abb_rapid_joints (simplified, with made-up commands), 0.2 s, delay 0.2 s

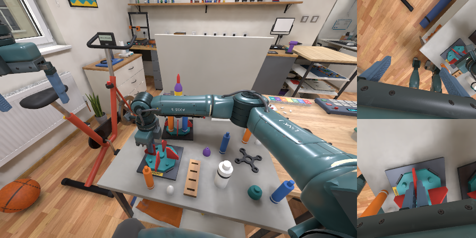R joints 82 17 -88 85 -98 88 8, 483 -30 64, 1 0 -100, 87 -50 1, 4. L joints 120 39 -97 83 -68 104 -135, 486 218 324, 0 0 -100, 0 -100 0, 110. Torso joints 331. Base. Camera 112 -26 492, 75 -24 -62, -30 -95 0
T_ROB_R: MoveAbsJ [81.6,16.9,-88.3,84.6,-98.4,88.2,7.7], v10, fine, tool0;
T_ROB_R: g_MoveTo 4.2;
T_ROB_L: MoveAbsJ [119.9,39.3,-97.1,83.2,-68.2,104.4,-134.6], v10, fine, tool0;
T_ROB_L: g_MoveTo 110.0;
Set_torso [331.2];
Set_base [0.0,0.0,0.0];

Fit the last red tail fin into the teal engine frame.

T_ROB_R: MoveAbsJ [81.1,16.8,-88.6,84.4,-98.8,87.8,7.5], v10, fine, tool0;
T_ROB_R: g_MoveTo 0.2;
T_ROB_L: MoveAbsJ [119.8,39.2,-97.1,83.2,-68.3,104.4,-134.7], v10, fine, tool0;
Set_base [0.0,0.1,0.0];
